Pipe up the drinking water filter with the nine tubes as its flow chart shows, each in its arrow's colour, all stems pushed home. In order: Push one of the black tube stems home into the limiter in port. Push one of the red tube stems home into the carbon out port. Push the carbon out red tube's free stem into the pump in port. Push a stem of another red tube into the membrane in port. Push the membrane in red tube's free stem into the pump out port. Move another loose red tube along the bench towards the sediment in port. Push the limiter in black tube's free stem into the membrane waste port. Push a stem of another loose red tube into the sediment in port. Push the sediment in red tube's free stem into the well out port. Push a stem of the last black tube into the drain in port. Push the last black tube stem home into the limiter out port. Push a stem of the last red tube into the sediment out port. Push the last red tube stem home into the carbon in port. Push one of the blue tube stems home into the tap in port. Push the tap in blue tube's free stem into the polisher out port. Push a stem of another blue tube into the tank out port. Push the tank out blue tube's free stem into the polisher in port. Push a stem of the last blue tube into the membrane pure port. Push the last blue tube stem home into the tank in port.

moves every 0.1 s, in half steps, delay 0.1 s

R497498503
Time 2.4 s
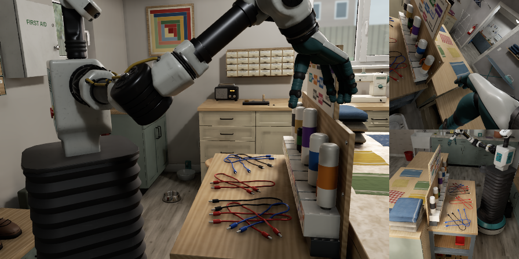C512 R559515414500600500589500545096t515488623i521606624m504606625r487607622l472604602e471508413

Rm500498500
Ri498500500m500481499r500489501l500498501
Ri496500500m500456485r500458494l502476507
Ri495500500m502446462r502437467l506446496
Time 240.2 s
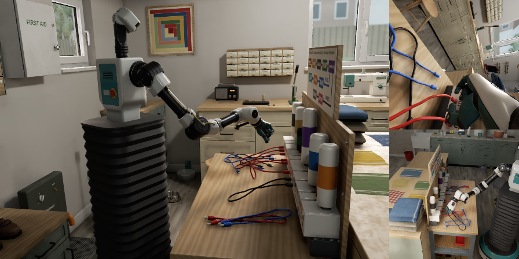C512 R595610684549586484531500595013t517527607i517567608m507544574r490540566l478539559e498574627

R428496591507488522500
R433500582506490521500
R442500571504492517500
R452500559503492515500
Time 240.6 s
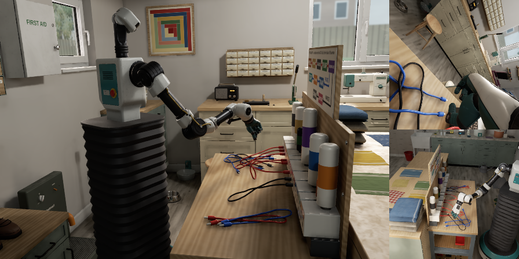C512 R582610701537592491524500597013t517527607i517567608m507544574r490540566l478539559e495577637

R461500546502494513500
R477498527
R488498511
hold
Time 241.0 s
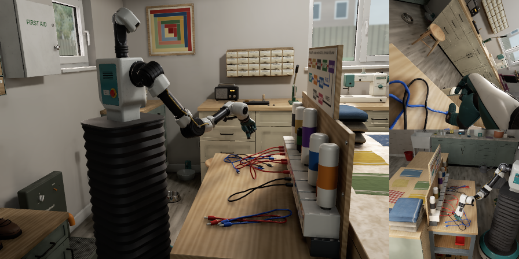C512 R575611709531595493521500598013t517527607i517567608m507544574r490540566l478539559e493578644

hold
B500500499
B503502490
B507505473
B512508454
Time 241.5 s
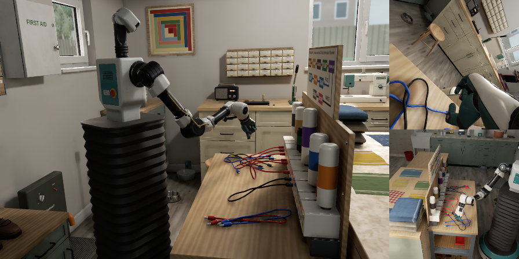C512 R576611707531595493522500598013t517527607i517567608m507544574r490540566l478539559e492578644

B515510442
B516511437
B515511442
B512509453
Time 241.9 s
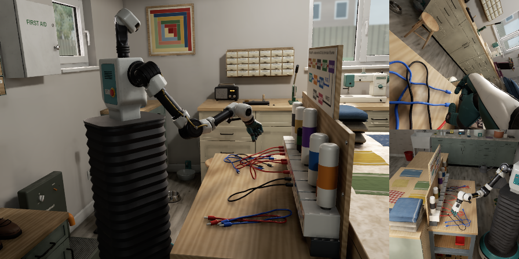C512 R582611689530595488536500593013t517527607i517567608m507544574r490540566l478539559e490578638

B507505470
hold
hold
hold
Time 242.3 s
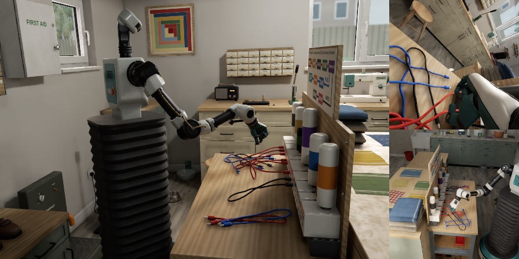C512 R584611677529595485545500589013t517527607i517567608m507544574r490540566l478539559e488578634

hold
hold
hold
hold
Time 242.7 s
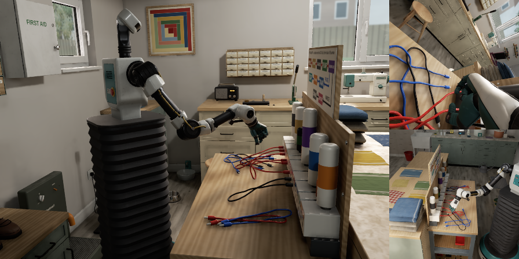C512 R584611677529595486545500589013t517527607i517567608m507544574r490540566l478539559e488578635

hold
hold
R487504521502498504500
R477514546503496508500
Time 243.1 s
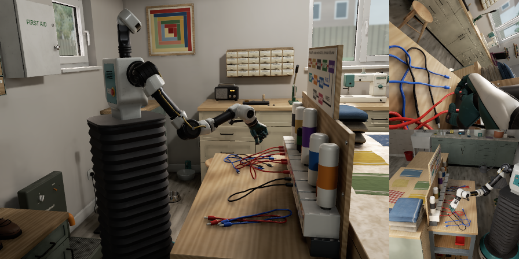C512 R584611677529595486545500589013t517527607i517567608m507544574r490540566l478539559e488578635

R466524574507492514500
R459532588509490518500
R454536600509488521500
R450538605509488521500
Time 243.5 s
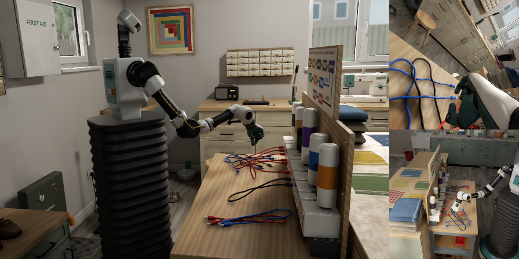C512 R579615688521597490541500591013t517527607i517567608m507544574r490540566l478539559e487578643

R453536602509490521500
R455534593509490518500
R462526581507490516500
R467522566507492514500
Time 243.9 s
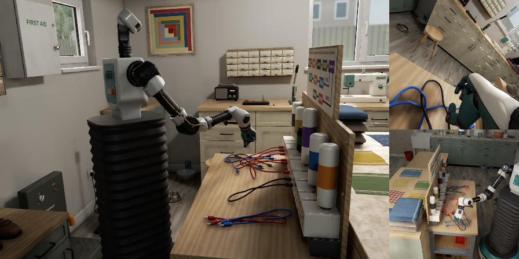C512 R570623708509600497534500594013t517527607i517567608m507544574r490540566l478539559e486576656

R474516552504494511500
R480512538503496508500
R487504521
hold
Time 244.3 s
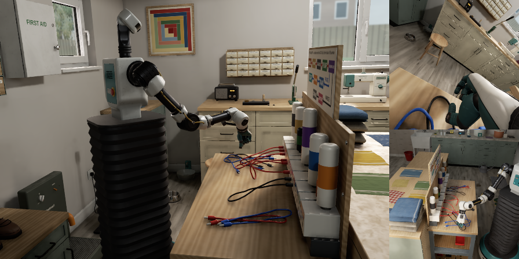C512 R564627719501600500530500596013t517527607i517567608m507544574r490540566l478539559e487573663

R497498500
hold
hold
R499512502t500501499i500498499
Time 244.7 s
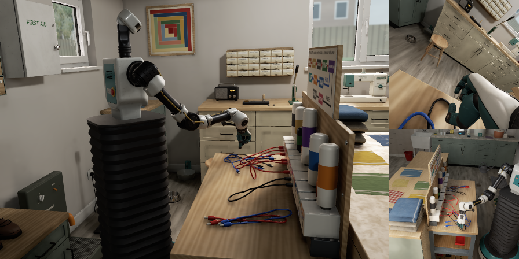C512 R564628720500600500529500596013t517527607i517567608m507544574r490540566l478539559e487572664

R499530504t501509496i502491496m500500498r500501498l501500499
R499544504t500502499i500497499m499500500r500500499l501500500
R499546504t501510497i502491497m500500498r500500498l500500499
R497542503t500499501i500500501m500500501r500500501l500500501
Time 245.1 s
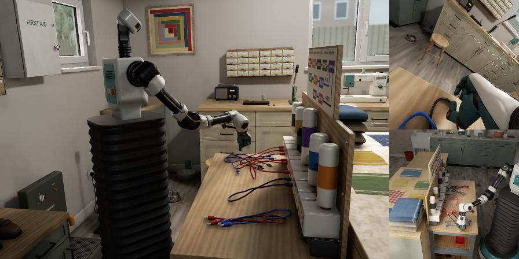C512 R564633720500600500529500596005t518532604i518561605m506544573r490540565l479539559e488571664

R496532502t500497502i499504502m500500502
R497518500m500500502
hold
hold
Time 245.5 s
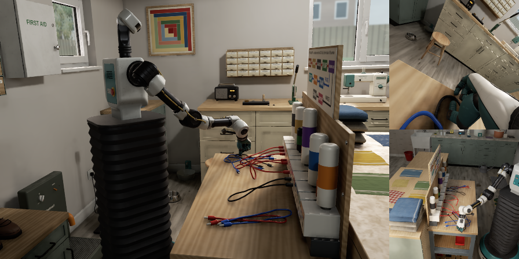C512 R564640720500600500529500596007t518531606i518562607m506544574r490540566l479539559e490569666

Rt499498501
Ri499502502
Rt499504501i500497502
hold
Rt500504500i500496501
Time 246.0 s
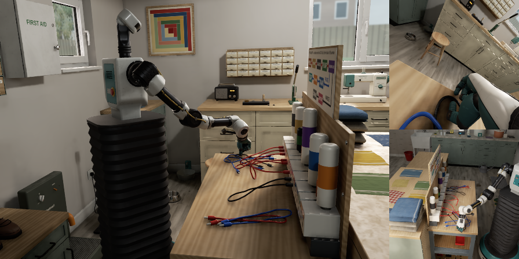C512 R565640721500600501530499596005t517532607i518562608m506544574r490540566l479539559e490569666

Rt501502500i501495500
Rt500502500i500495500
Rt500499500i501495500
Rt500496500i501495501
